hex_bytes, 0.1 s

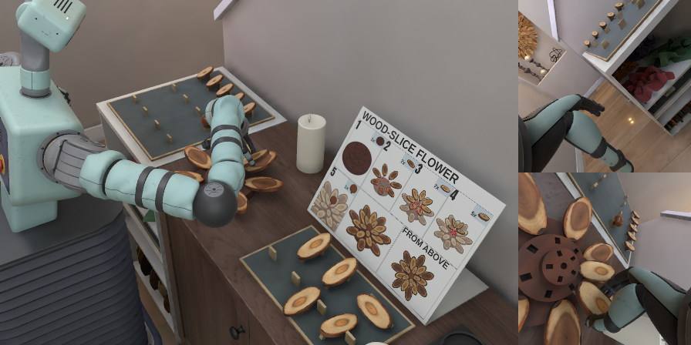R -32 908 1213, 43 89 -14, -8 19 98, 38, tips 12 12 105, 18 62 105, 3 63 105. L -692 1008 1628, 1 100 0, -85 0 -52, 81, tips 13 10 103, 18 -89 104, 3 -90 105. Base. Camera 1816, -1 62 78, 100 1 0

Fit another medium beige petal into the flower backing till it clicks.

80880E831800800800B3E800800800800800800800800800800800800800800800000800800800800800800800800800800800800
